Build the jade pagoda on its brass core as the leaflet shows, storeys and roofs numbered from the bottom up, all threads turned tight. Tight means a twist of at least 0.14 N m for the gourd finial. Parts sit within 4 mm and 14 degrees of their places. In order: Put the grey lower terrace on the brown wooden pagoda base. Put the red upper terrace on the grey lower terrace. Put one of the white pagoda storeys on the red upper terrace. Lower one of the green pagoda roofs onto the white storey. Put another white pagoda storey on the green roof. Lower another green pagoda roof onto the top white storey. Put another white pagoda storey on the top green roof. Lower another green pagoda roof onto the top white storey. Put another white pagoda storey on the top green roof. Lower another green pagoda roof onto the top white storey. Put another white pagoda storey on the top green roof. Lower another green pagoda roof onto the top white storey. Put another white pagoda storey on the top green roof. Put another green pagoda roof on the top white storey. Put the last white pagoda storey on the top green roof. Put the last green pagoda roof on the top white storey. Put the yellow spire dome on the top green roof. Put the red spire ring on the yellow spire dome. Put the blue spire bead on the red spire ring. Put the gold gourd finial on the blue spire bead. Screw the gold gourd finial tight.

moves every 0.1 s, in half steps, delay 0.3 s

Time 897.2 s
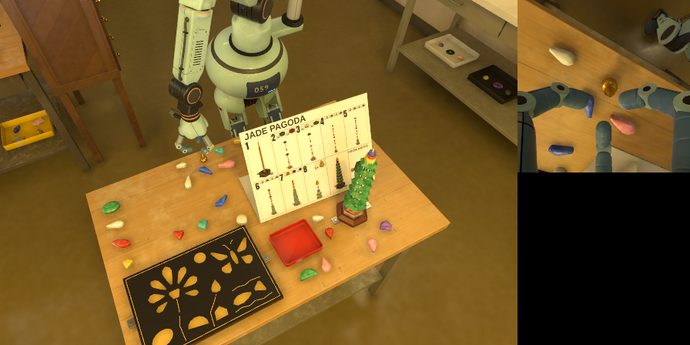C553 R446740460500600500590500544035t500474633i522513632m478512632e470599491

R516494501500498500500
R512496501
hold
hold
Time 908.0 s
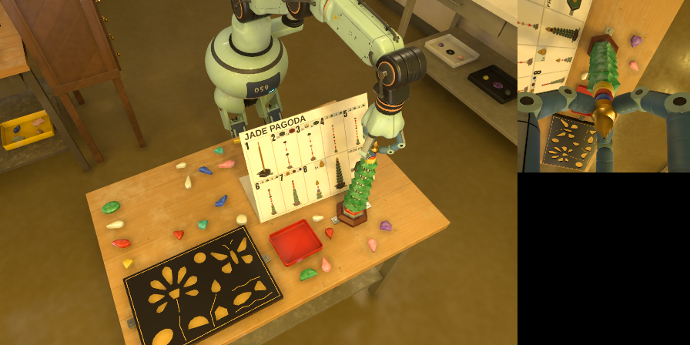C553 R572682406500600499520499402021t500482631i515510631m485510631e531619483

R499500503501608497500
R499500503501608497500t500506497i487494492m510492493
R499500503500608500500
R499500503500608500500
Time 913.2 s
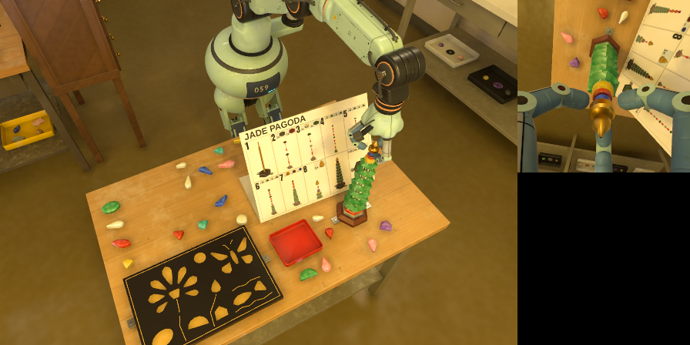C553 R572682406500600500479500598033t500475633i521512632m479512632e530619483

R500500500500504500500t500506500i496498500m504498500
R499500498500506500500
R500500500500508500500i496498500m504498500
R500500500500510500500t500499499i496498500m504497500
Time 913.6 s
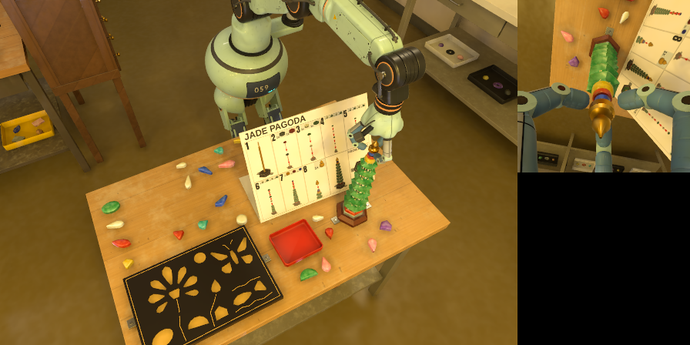C553 R572682406500600500478500597033t500475633i521512632m479512632e530619483

R500500500500512500500i496498500m504497500
R500500500500518500500i496498500m500499500
R500500500500538500500t500502499i498499498m502498498
R500500500500558500500t500506497i493496495m507496495
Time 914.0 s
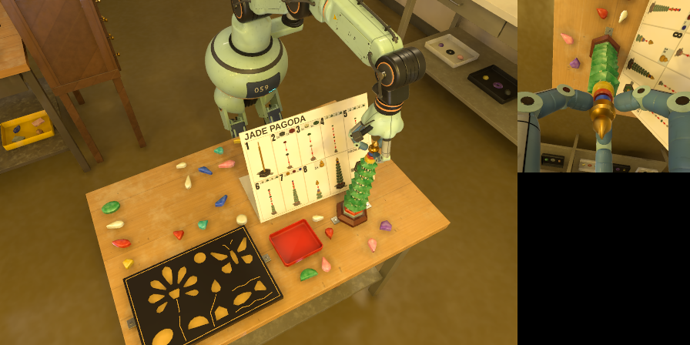C553 R572682406500600500483500599025t500479633i517510632m483510633e530619483

R500500500500580500500t500509496i490494492m511493492
R500500500502596499500t500509495i489494492m512492491
R499500498501604497500t500508496m511491492
R499500498500604500500
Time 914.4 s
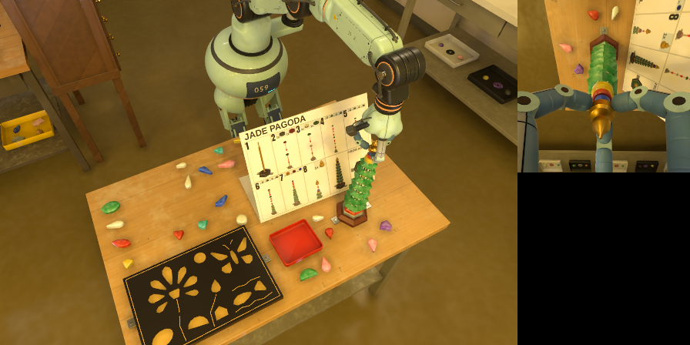C553 R572682406500600500511500599023t500479632i515509632m484510632e530619483

R497498499500604500500i490495494
R497498499502604499500
R497498499501606497500
R497500499499604498500
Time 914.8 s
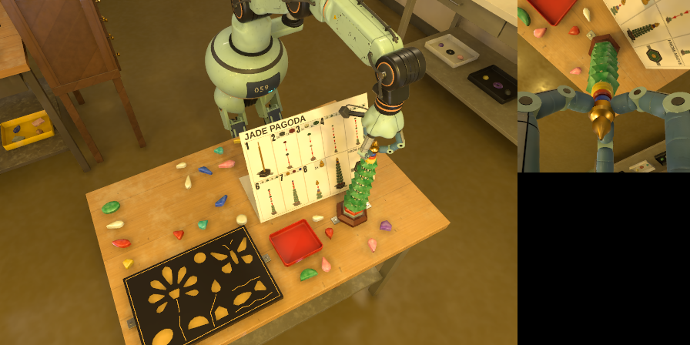C553 R572683406500600500576500565021t500480631i514508631m485511632e531620483

R496500500500606500500
R496500500502606499500
R496500500501606497500
R496498502501604497500
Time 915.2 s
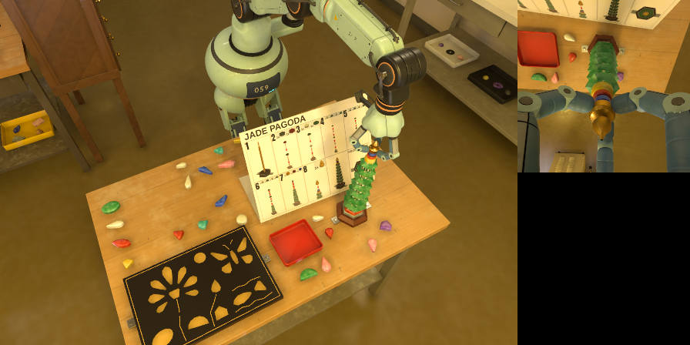C553 R572683406500600499600500492021t500481631i514509631m485511632e531619483

R496498502502604499500
R496500502500604500500
R495500503500604500500m510489492
R495500503501604497500
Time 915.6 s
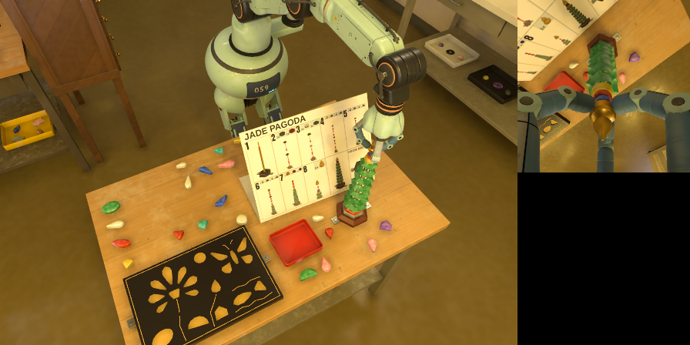C553 R572682406500600500564500423021t500481631i515509632m485512632e531620483

R497500504501606497500
R497500504500604500500
R497500504500604500500
R498500505501604497500
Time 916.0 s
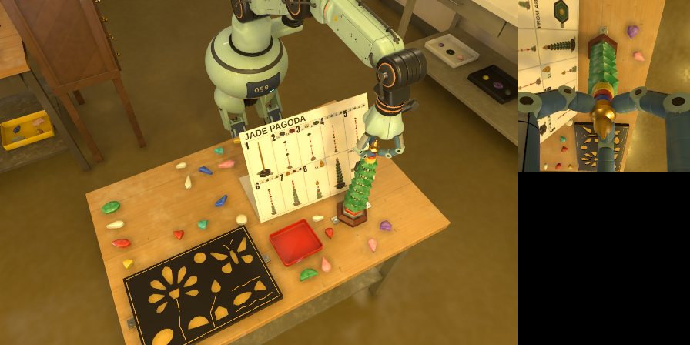C553 R572683406500600500491500400021t500481631i515509632m486511632e531620483

R498500505501604497500
R500500504500604500500t500507496i488495493m508489493
R500500504500604500500
R500500504502604499500
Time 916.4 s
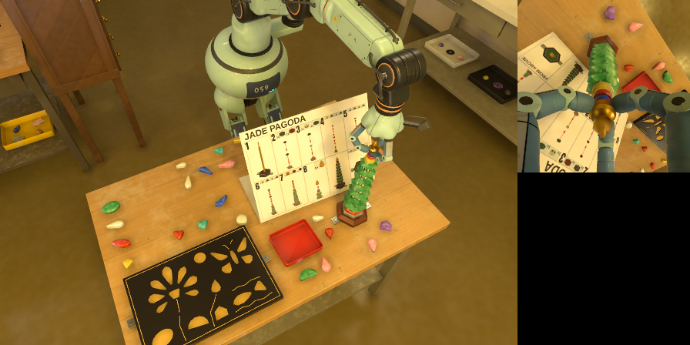C553 R572683406500600500423500437021t500481631i515509632m486511632e530620483

R502500504502604499500
R502500504500602500500
R502500504500590500500
R501500502500570500500
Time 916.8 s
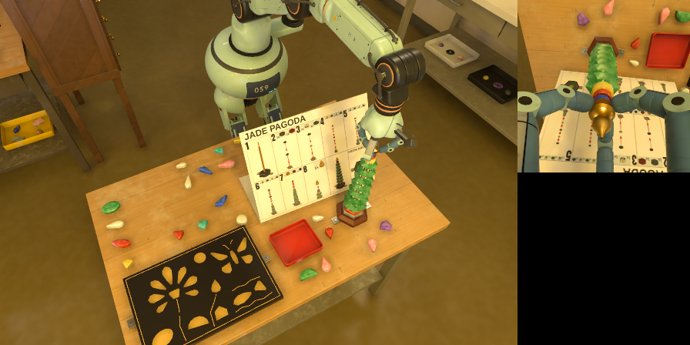C553 R571683406500600500400500510021t500480632i515508632m486510632e530620483

R503500501500540500500
Rt500507496i492497495m507491494
Rt500506496i493498496m506492495
Rt500507496i492497495m507491494
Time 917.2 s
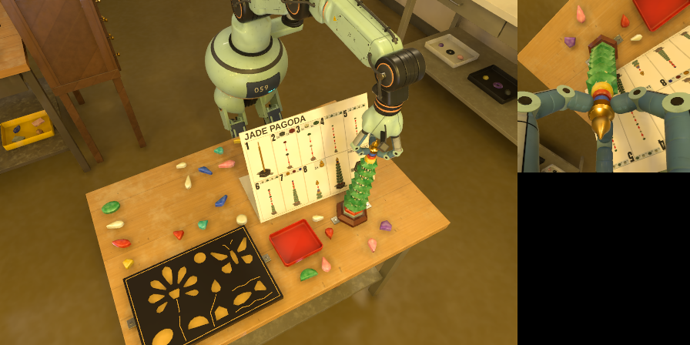C553 R571683406500600500427500569020t500480632i514508632m485510632e530620483

Rt500506497i493497496m507493495
R501500502500496500500t500502499i498499499m502497499
R501500502500492500500t500499500i501500500m499500500
R503500501500482500500t500497500i503501500m497502500
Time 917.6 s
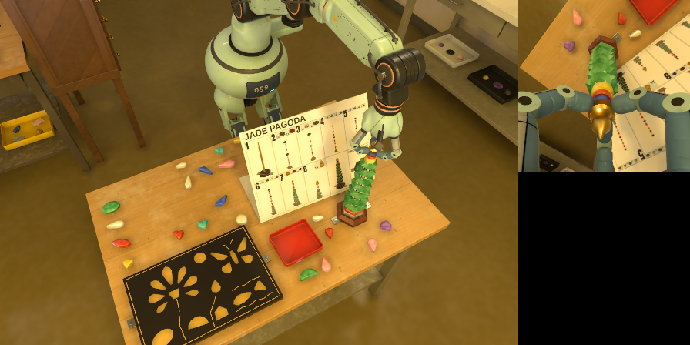C553 R571683406500600500432500573021t500480631i514509632m484510632e530620483

R503500501500468500500t500495500i504502500m496502500
R501500502500448500500
R500500500500428500500t500499500
R499500498498412501500
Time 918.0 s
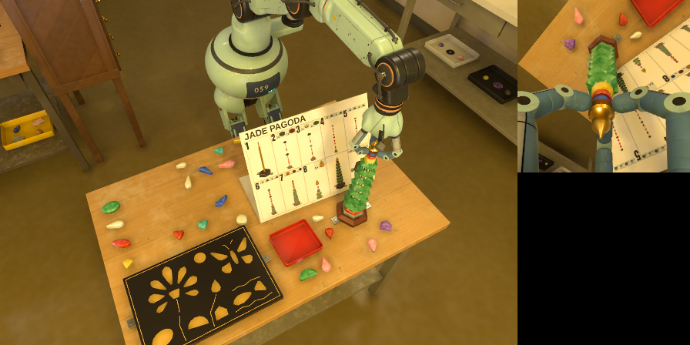C553 R572683406500600500427500568024t500478632i516510632m483511632e530620483

R500500500498402501500i502501500m499501500
R500500500500400500500i502501500m499501500
R500500500501398502500i502501500m499500500
R500500500499396503500m499500500
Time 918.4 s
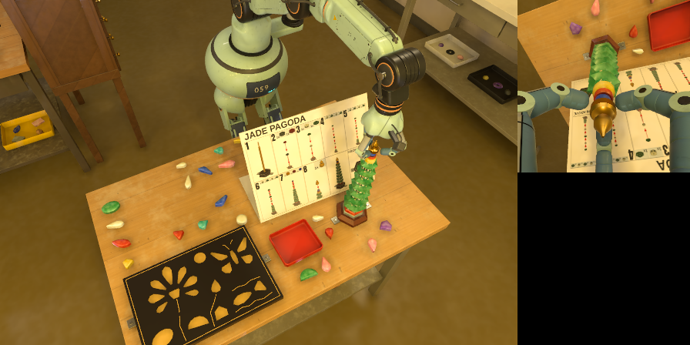C553 R572683406500600500403500523031t500475632i519511632m480512633e530619483

R500500500498396501500t500500501
R500500500500396500500
R500500500501396502500
R500500500501398502500
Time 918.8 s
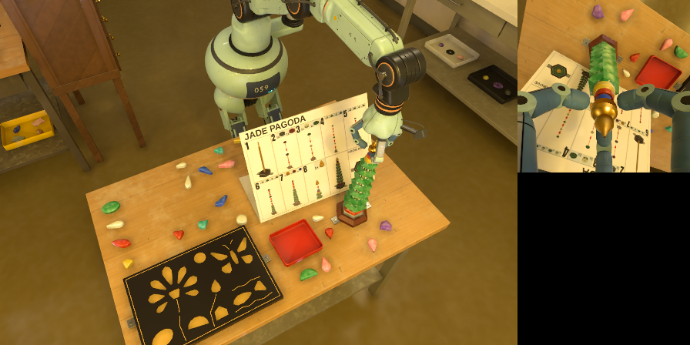C553 R572683406500600500414500449033t500475632i521512632m479512633e531619483

R500500500500396500500
R500500500500398500500
R500500500498398501500
R500500500498396501500
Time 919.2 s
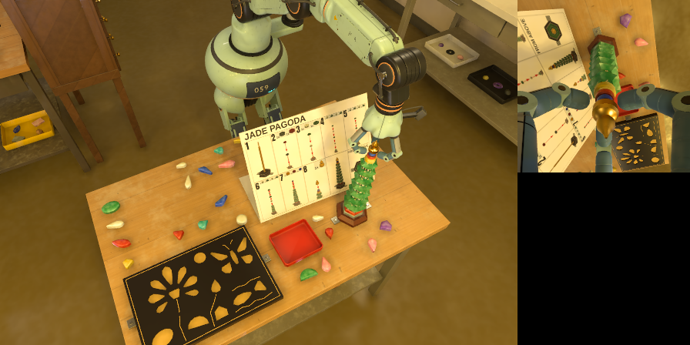C553 R572682406500600500474500403033t500475633i521512632m479513633e531620483

R500500500501396502500
R500502500501398502500
R500502500500398500500
R500498500498398501500
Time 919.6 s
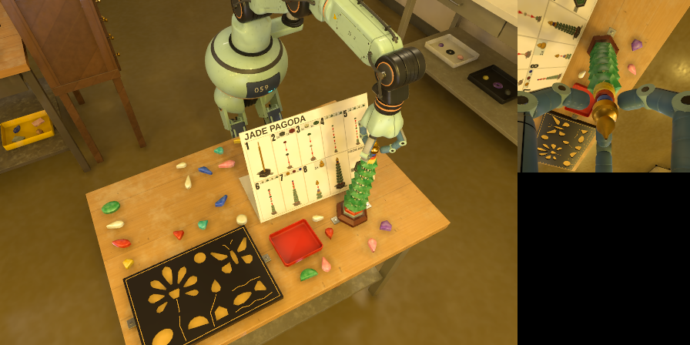C553 R572682406500600499549499413033t500475633i521512632m479513633e530619483

R500498500499396503500
R500500500499398503500
R500502500500396500500
R500500500500396500500
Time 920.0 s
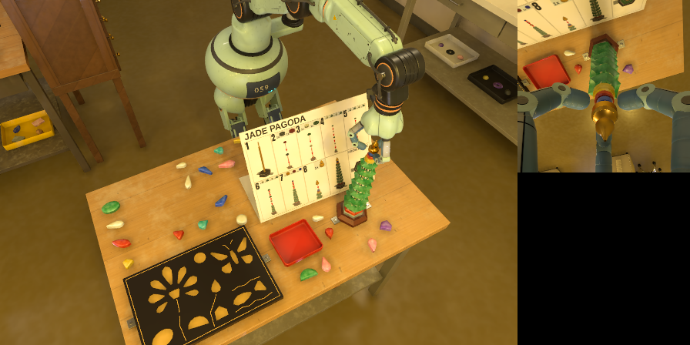C553 R572683406500600500596500472033t500475633i521512632m479513633e530619483

R500500500499396503500
R500500500499400503500
R500500500500398500500
R500500500500396500500
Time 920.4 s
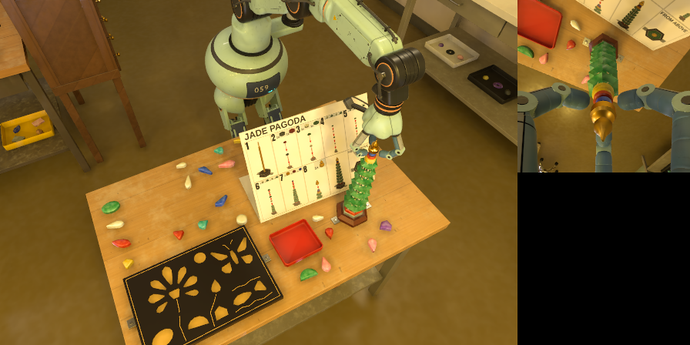C553 R572683406500600500588500548033t500475633i521512632m479513633e530619483

R500498500498400501500
R500500500498412501500
R500500500500430500500
R500500500501460502500
